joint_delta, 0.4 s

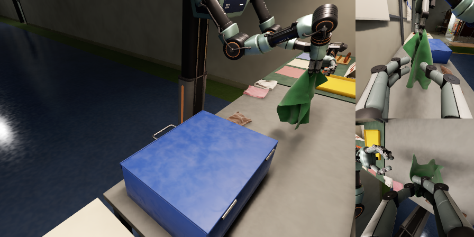R joints 32 -9 87 28 -114 93, 559 -56 1172, 1 54 -84, 25 -81 -52, 0, tips 0 3 143, 12 3 146, -12 5 146. L joints 26 10 59 89 -90 -5, 566 98 1125, 7 -98 -17, -100 -7 0, 20, tips 0 19 145, 12 -18 147, -12 -18 146. Torso joints 943. Base. Camera 698 -1058 1458, -56 63 -54, 75 67 0

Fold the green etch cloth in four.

R497497497496498403500t500524483i500477486m500476486 L538496437489474473501t500500500i500500499m500500500 B500500500
